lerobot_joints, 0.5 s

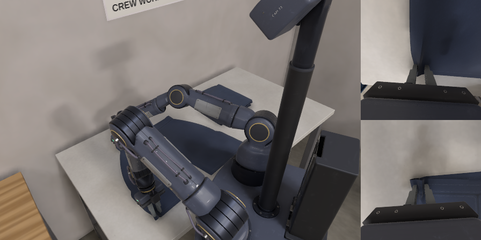R joints -2 83 7 40 -45 48 46, 724 -141 17, 30 -10 -95, -32 -95 0, 19. L joints -18 60 -8 107 -23 35 19, 364 105 16, -24 8 -97, -32 -95 0, 19. Torso joints 583. Base. Camera -58 594 983, 39 -68 -62, -88 -47 -5
{"right_j1.pos": -1.8, "right_j2.pos": 82.6, "right_j3.pos": 6.6, "right_j4.pos": 40.4, "right_j5.pos": -45.1, "right_j6.pos": 47.8, "right_j7.pos": 45.9, "right_grip.pos": 17, "left_j1.pos": -18.1, "left_j2.pos": 60.4, "left_j3.pos": -7.9, "left_j4.pos": 106.8, "left_j5.pos": -23.5, "left_j6.pos": 35.4, "left_j7.pos": 18.6, "left_grip.pos": 17, "t1.pos": 583.3, "forward.pos": 0.0, "left.pos": 0.0, "turn_left.pos": 0.0}

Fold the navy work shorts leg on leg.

{"right_j1.pos": -1.1, "right_j2.pos": 82.0, "right_j3.pos": 6.3, "right_j4.pos": 42.1, "right_j5.pos": -45.3, "right_j6.pos": 46.6, "right_j7.pos": 46.0, "right_grip.pos": 8, "left_j1.pos": -18.4, "left_j2.pos": 61.0, "left_j3.pos": -7.5, "left_j4.pos": 106.7, "left_j5.pos": -23.1, "left_j6.pos": 35.4, "left_j7.pos": 18.9, "left_grip.pos": 9, "t1.pos": 582.8, "forward.pos": 0.0, "left.pos": 0.0, "turn_left.pos": 0.0}
